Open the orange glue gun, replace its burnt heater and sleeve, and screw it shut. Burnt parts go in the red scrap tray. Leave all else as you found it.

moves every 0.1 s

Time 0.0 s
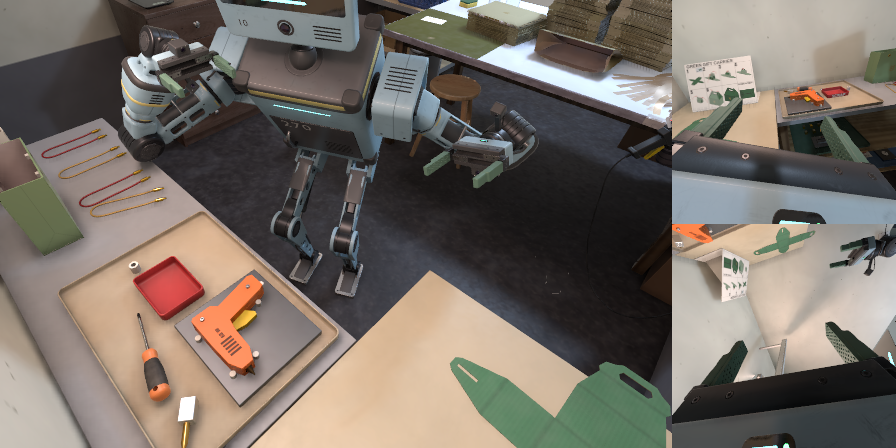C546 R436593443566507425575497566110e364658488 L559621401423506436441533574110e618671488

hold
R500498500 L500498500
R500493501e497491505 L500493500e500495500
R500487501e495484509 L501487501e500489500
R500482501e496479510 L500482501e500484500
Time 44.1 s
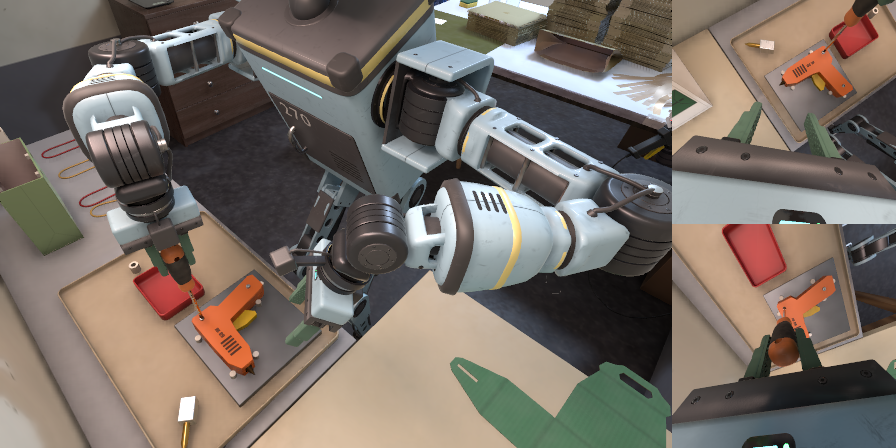C546 R438625349499600500578501562032e408578420 L485630327450587500500500600060e590583332

R501502499500442500500
R501501499500443500500
R501502500500443500500
R501502500500442499500
R501502500500442500500
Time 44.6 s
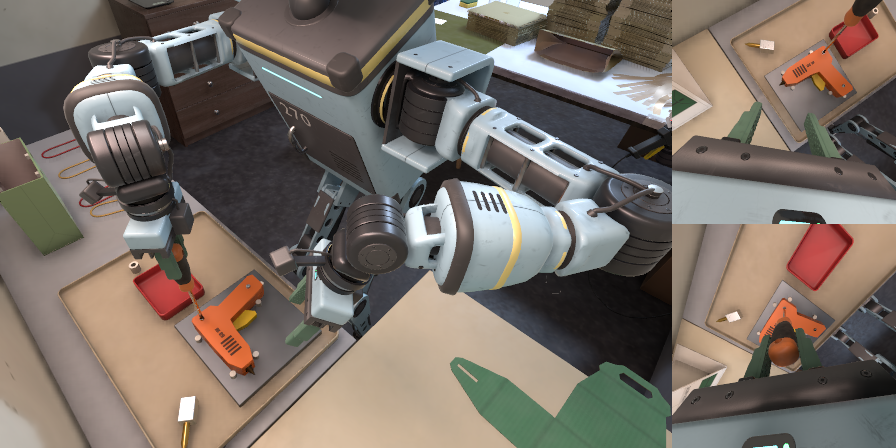C546 R438625349499600500483500599032e408578420 L485630327450587500500500600060e590583332

R501502500500443500500
R501502500500442500500
R501502500500441500500
R501502500500441500500
R501502500500440500500
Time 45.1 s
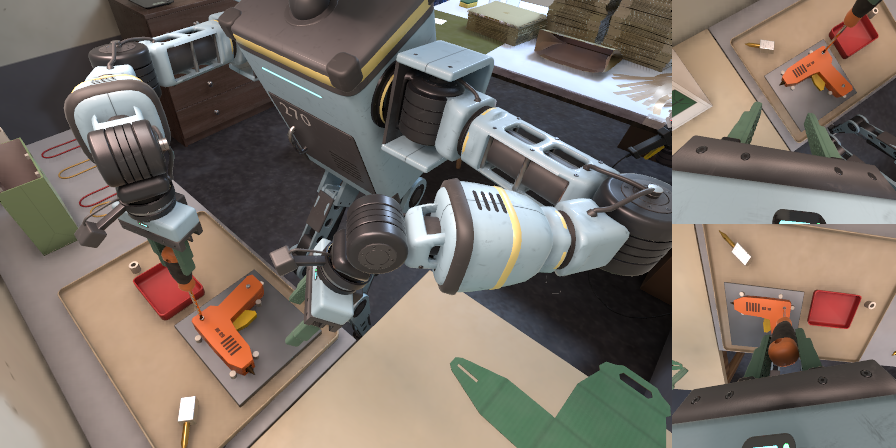C546 R439625349500600500405500531032e408578420 L485630327450587500500500600060e590583332

R500501500500445500500
R500497500500466500500
R500494500500494500500
R500493500500524500500
R500496500500545499500
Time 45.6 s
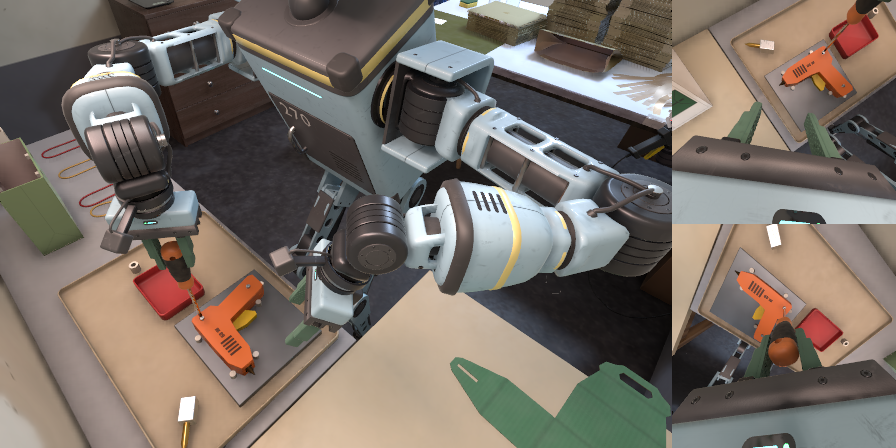C546 R439624349500600500400500496032e408578420 L485630326450587500500500600060e590583332

R500497500500554499500
R500498500501556499500
R500498500501556499500
R500498500500556500500
R500498500500556500500
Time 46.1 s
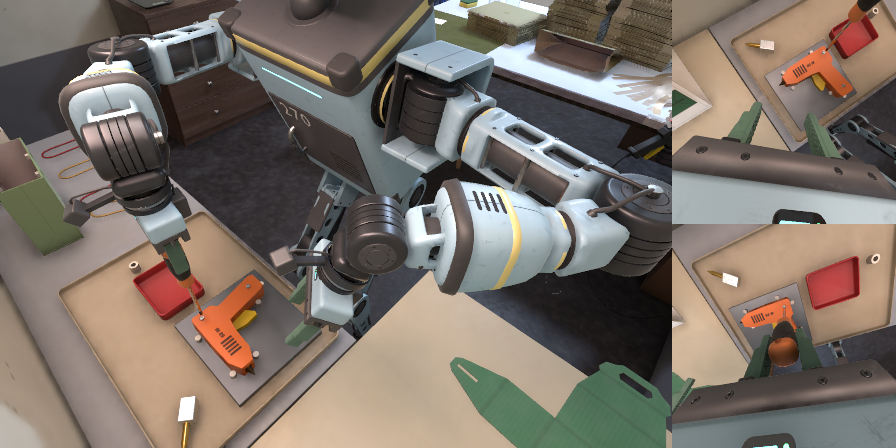C546 R439622349500600500445500584032e408577420 L485630326450587500500500600060e590583332

R499499500500556500500
R499500500500556500500
R500500500500556499500
R500500500500556499500
R499500500501556500500
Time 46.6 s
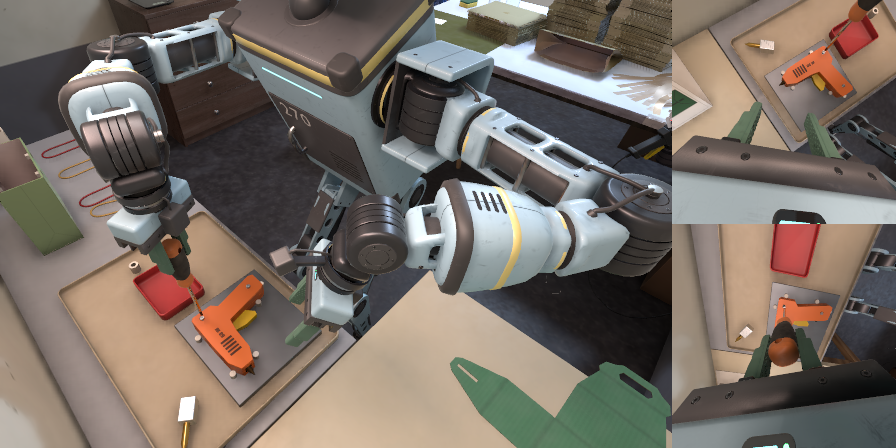C546 R438622349500600500545500589032e408576420 L485630326450587500500500600060e590583332

R499500500501556500500
R500500501500556500500
R501499501500556500500
R500499501500551499500
R500500500500531499500
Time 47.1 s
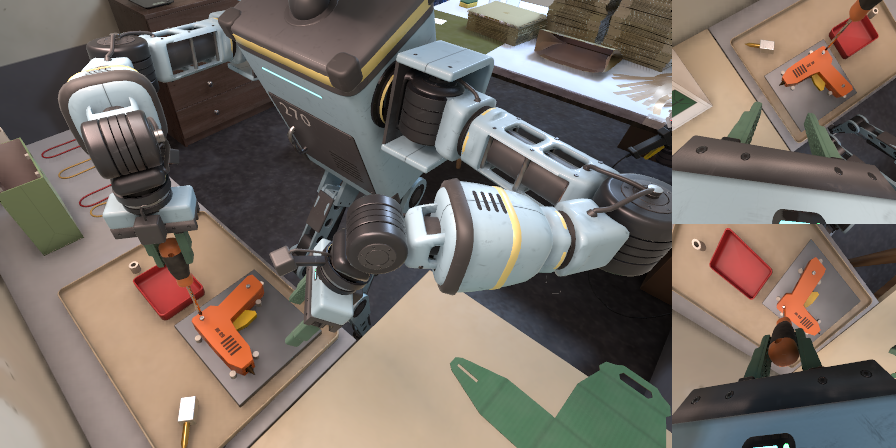C546 R438622349500600500600500509032e408575420 L485630326450587500500500600060e590583332

R500500500500511500500
hold
hold
R499504501
R498507501
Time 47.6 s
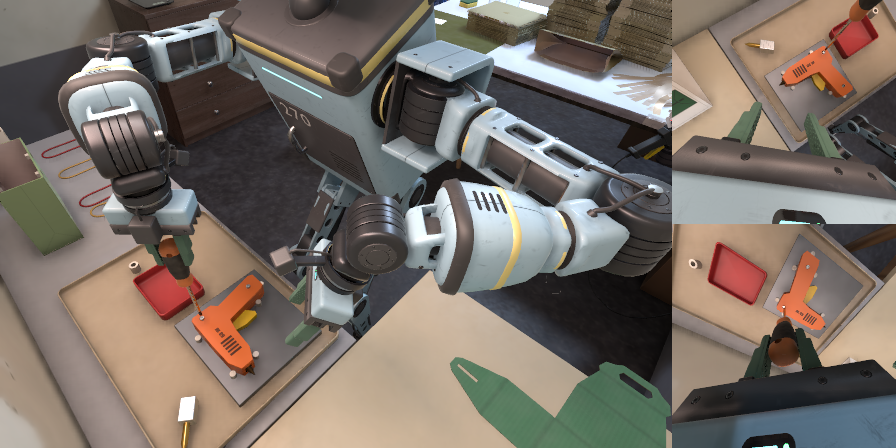C546 R438623350500600500600500499032e408576420 L485630326450587500500500600060e590583332

R498508500
R500507500500497500500
R500504500500477500500
R499502499500455501500
R500502498500445501500
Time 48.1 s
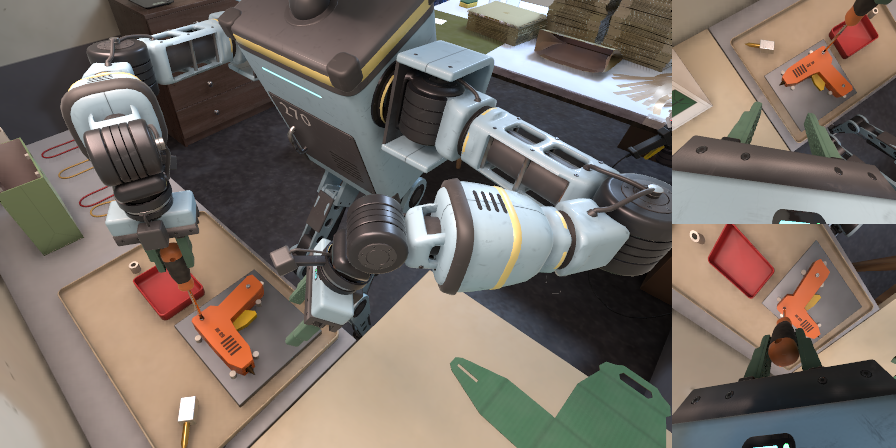C546 R438625350500600500594500533032e408577420 L485630327450587500500500600060e590583332

R500502498500444501500
R500502499500443500500
R500502499500443500500
R501502499499443500500
R502502499499440500500
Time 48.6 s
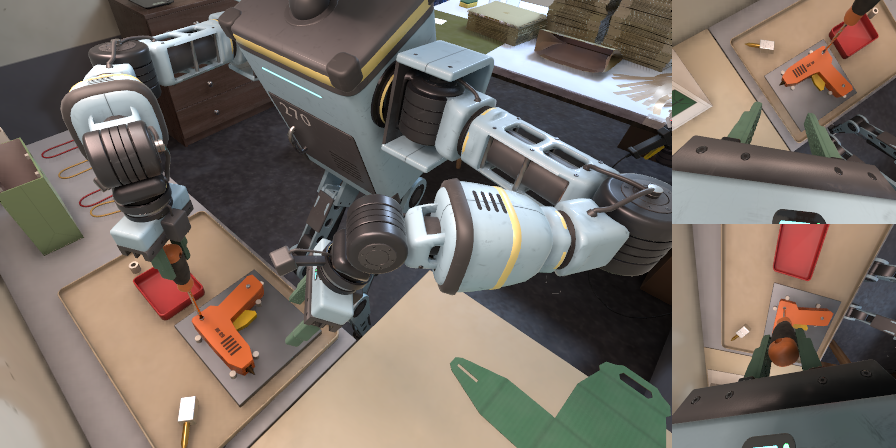C546 R438625349500600500518500598032e408578420 L485630327450587500500500600060e590583332

R502502499500440500500
R502502499500440500500
R502501500499440500500
R502502500499440500500
R502501500500441500500
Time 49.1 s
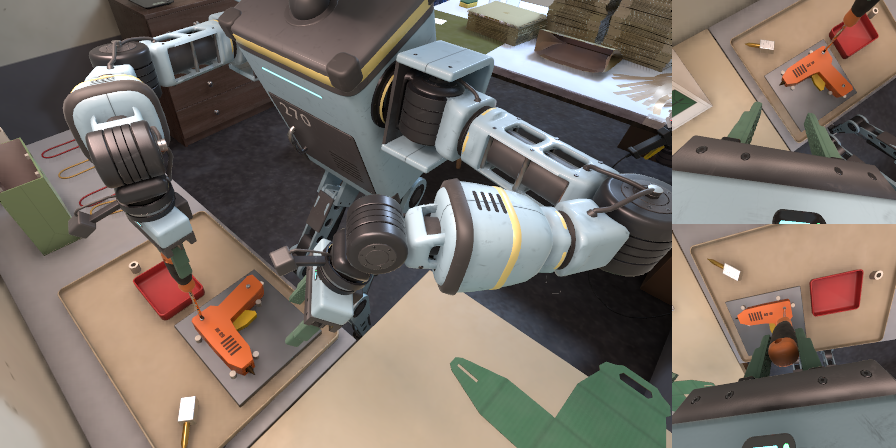C546 R439625349500600500419500559032e409578420 L485630327450587500500500600060e590583332

R502501501500441500500
R502495501500460500500
R502486501500487500500
R503484502500514499500
R505491505500534499500
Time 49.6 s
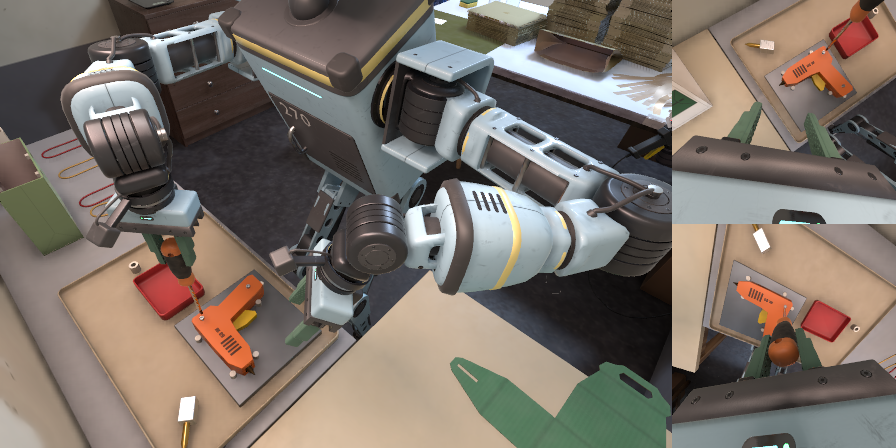C546 R440621349500600500401500515032e409576420 L485630326450587500500500600060e590583332

R506497507500546500500
R507499507500552500500
R508500507501554499500
R508500508501554499500
R507500508501554500500
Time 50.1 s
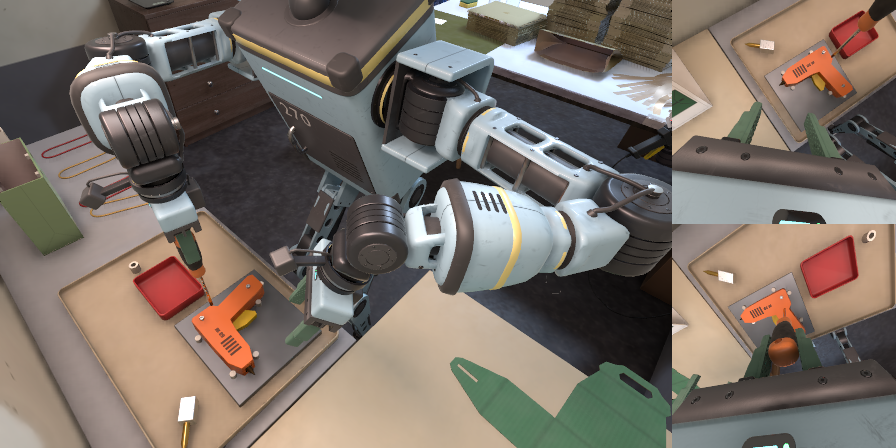C546 R443620353500600500454500589032e407575421 L485630326450587500500500600060e590583332

R507500508500554500500
R508501508500555499500
R508501508500554499500e496495504
R507500507501554500500
R507500507501554500500
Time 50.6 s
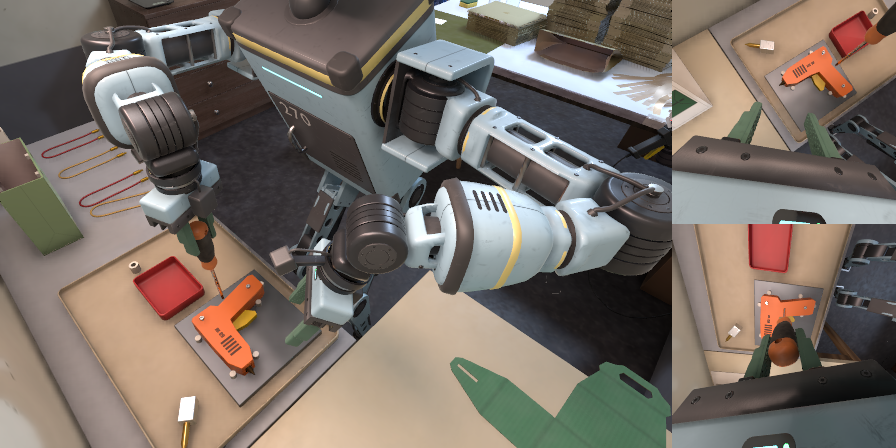C546 R447621358500600500550500586032e406573422 L485630326450586500500500600060e590583332

R508501508500555500500
R508500508500555500500
R508500508501554499500
R507500507501554499500
R507500507501554500500
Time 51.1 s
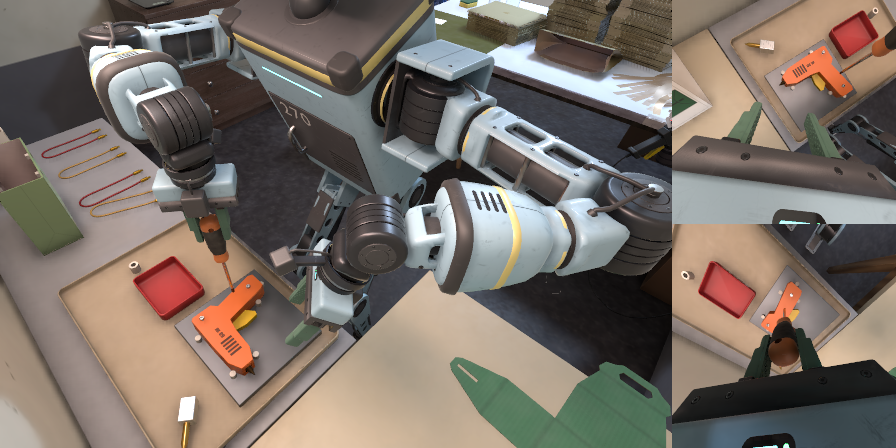C546 R451621362500600500600500503032e405572423 L485630326450587500500500600060e590583332

R508500508501555500500
R508500508500554500500
R507500507500554500500
R507500507501554500500
R507500508501554500500
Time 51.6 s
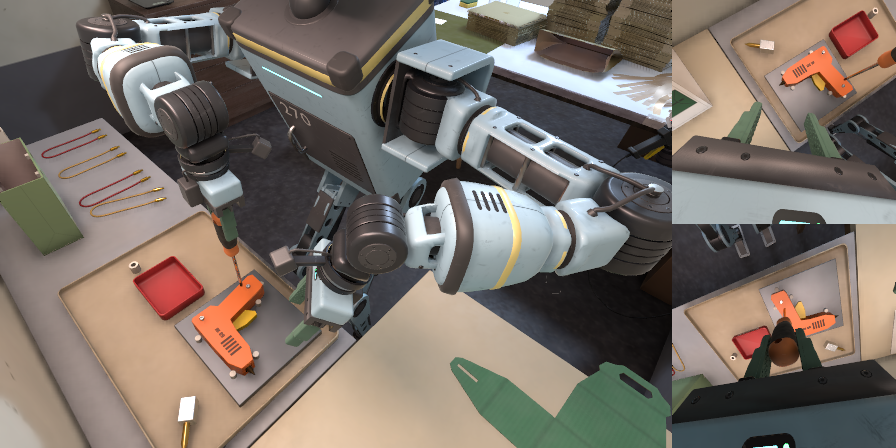C546 R455621366500600500555500417032e405569424 L485630326450587500500500600060e590583332

R508500508501555500500
R507500507500554500500
R505500505500538500500
R502500502500517499500
hold
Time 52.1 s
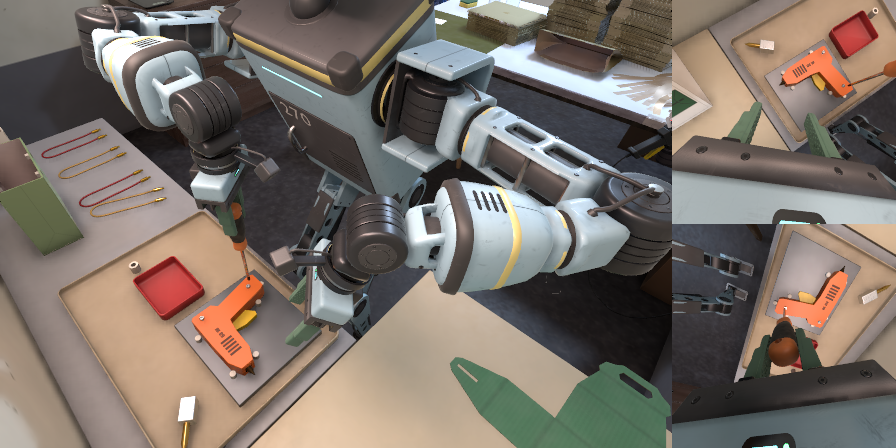C546 R458621369500600500483500401032e405566425 L485630326450587500500500600060e590583332

R500500500
hold
R499503500500506500500
R497507499500515500500
R497509498500518500500
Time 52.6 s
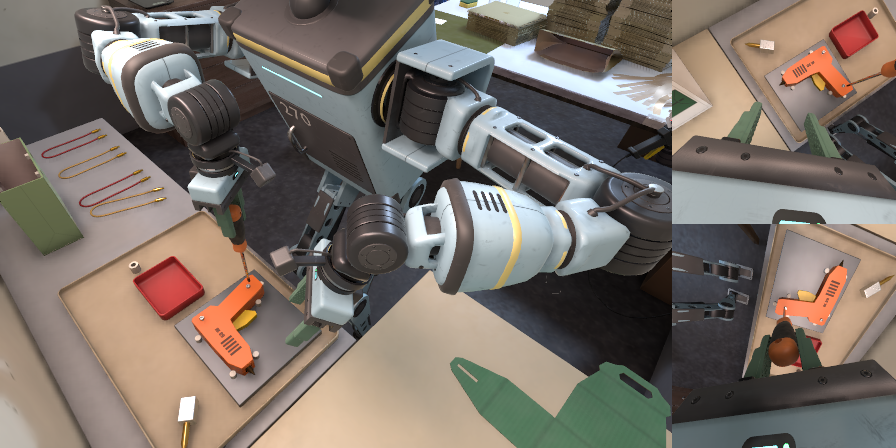C546 R458623369500600500472500404032e404566425 L485630326450587500500500600060e590583332

R498508499500515500500
R500507500500509500500
R500506500500503500500
R500504500500483500500
R500503500500458500500e500503499
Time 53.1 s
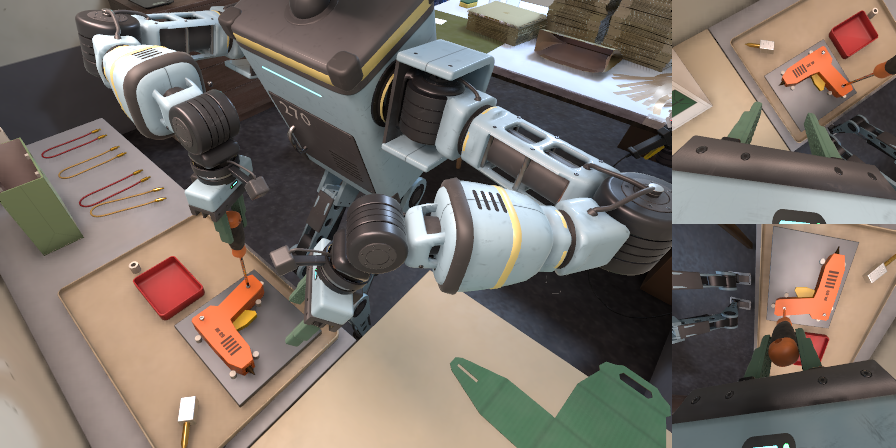C546 R457626369500600500467500405032e404568425 L485630327450587500500500600060e590583332

R500503500500445500500
R500503500500441500500
R500503501499440500500
R499504501499440500500
R499503500500440500500
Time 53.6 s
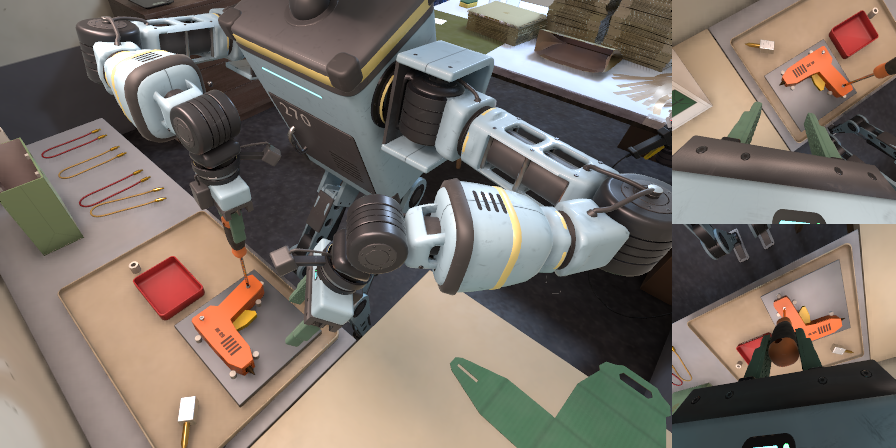C546 R457626369499600500567500426032e403571424 L485630327450587500500500600060e590583332

R499502500500440500500
R500502500500441500500
R499502500500441500500
R500503500500440500500
R500503500500441500500
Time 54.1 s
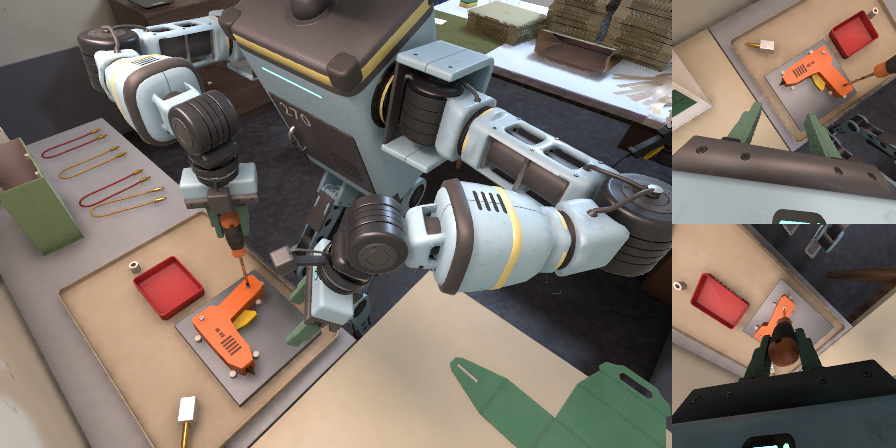C546 R457626369500600500597501526032e403574424 L485630327450587500500500600060e590583332

R500503500500440500500
R499503499500440499500
R500503499500440499500
R500503500500440500500e500502500
R501503500500441500500
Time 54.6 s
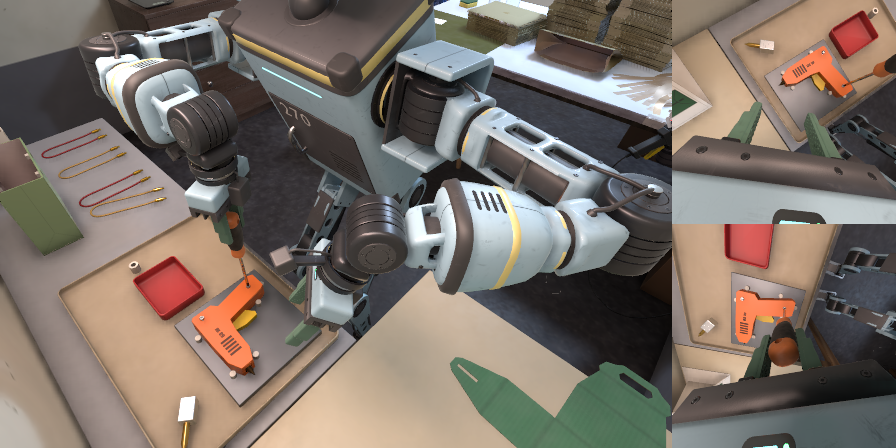C546 R457626368500600500520501598032e403576424 L485630327450587500500500600060e590583332

R501503500500440500500
R501503500500440500500
R500503500500440500500
R500503500500440500500
R501503500500440500500
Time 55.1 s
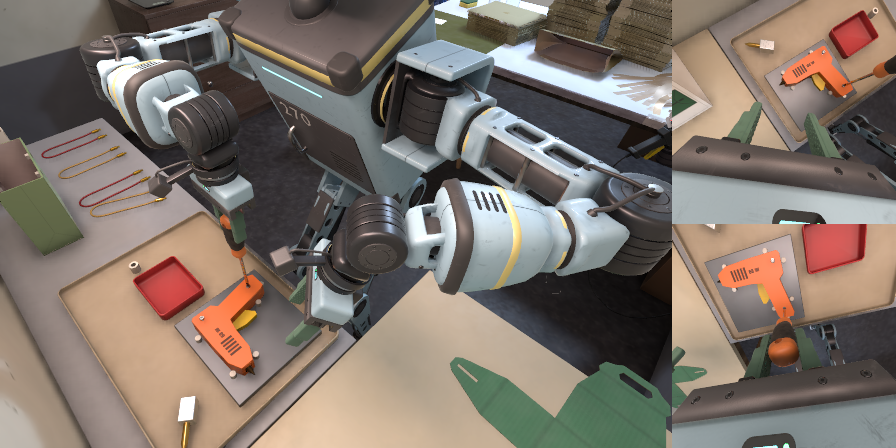C546 R457626368500600499422500563032e403578423 L485630327450587500500500600060e590583332

R501503500500440500500
R501503500500440500500
R501503500500440500500
R501503500500442500500
R500500500500458500500
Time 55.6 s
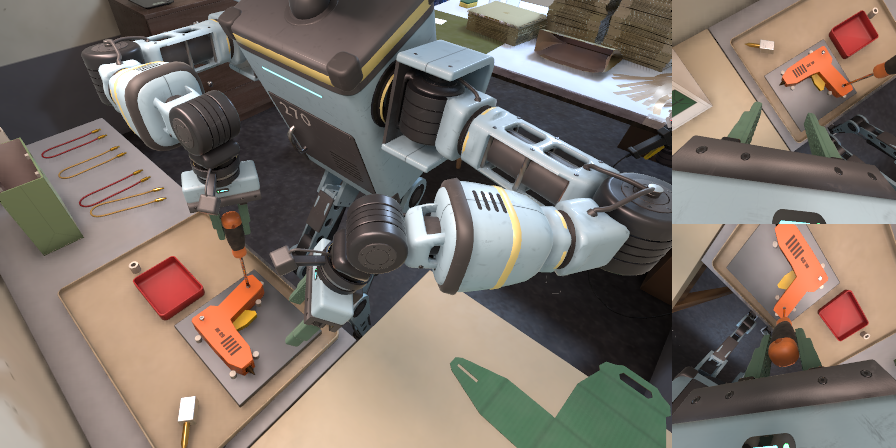C546 R457626368500600500409500460032e404579423 L485630327450587500500500600060e590583332

R500496500
R500494500500513500500
R500495500500541500500
R500497500501556500500
R499498500501559499500e499494501
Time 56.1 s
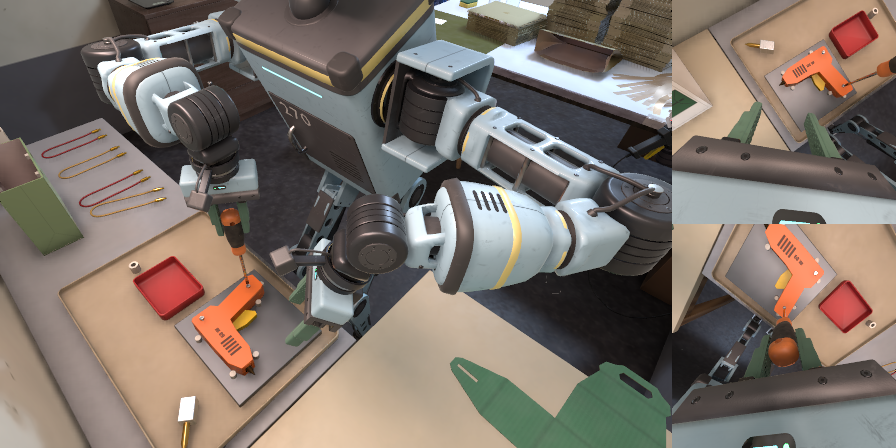C546 R457624368500600500400500493032e404578423 L485630327450587500500500600060e590583332

R499498500500559499500
R499498500500559500500
R500498500501560500500
R500499500501560500500
R499500500500559500500
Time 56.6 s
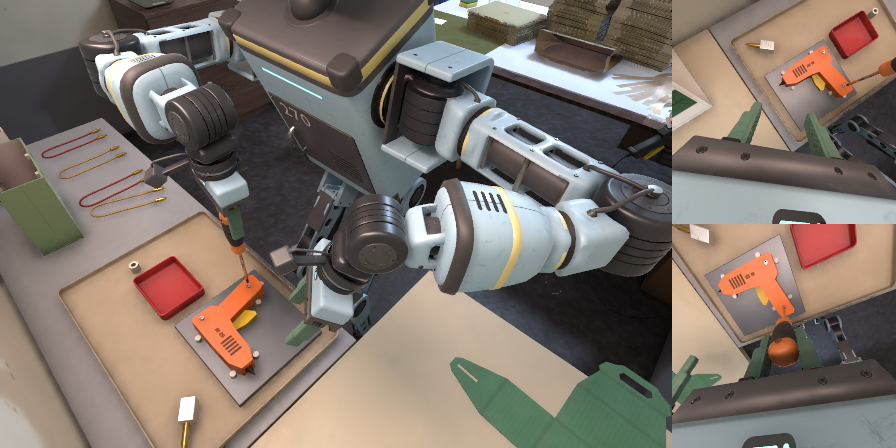C546 R457623368500600500450500587032e404575423 L485630326450587500500500600060e590584332

R499500500500557500500
R499499501500557500500
R500499501500557500500
R500500501500557500500
R500500501501557499500e500491502
